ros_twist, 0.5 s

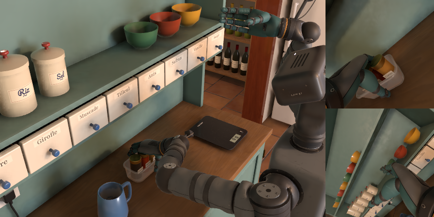R 352 -147 615, 44 88 17, 90 -44 -2, 96, tips 15 -12 123, 21 106 124, 4 106 125, -13 107 122, -28 104 102. L 606 -13 39, 31 9 -95, -95 0 -31, 95, tips 15 8 124, 21 -104 125, 4 -101 125, -13 -101 121, -28 -101 104. Camera -89 774 942, 52 -67 -54, -80 -60 -1

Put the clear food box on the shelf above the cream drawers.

right_twist: {linear: {x: 0.000, y: 0.000, z: 0.000}, angular: {x: 0.00, y: 0.00, z: 0.00}}
right_gripper: {position: 0.096}
right_thumb: {thumb_x: 0.000, thumb_y: 0.000, thumb_z: 0.000}
right_index: {index_x: 0.000, index_y: 0.000, index_z: 0.000}
right_middle: {middle_x: 0.000, middle_y: 0.000, middle_z: 0.000}
right_ring: {ring_x: 0.000, ring_y: 0.000, ring_z: 0.000}
right_little: {little_x: 0.000, little_y: 0.000, little_z: 0.000}
left_twist: {linear: {x: 0.001, y: 0.001, z: 0.000}, angular: {x: 0.00, y: 0.00, z: 0.00}}
left_gripper: {position: 0.080}
left_thumb: {thumb_x: 0.001, thumb_y: -0.024, thumb_z: 0.003}
left_index: {index_x: 0.000, index_y: -0.004, index_z: 0.000}
left_middle: {middle_x: 0.000, middle_y: 0.008, middle_z: -0.001}
left_ring: {ring_x: 0.000, ring_y: 0.002, ring_z: 0.000}
left_little: {little_x: 0.002, little_y: 0.001, little_z: 0.000}
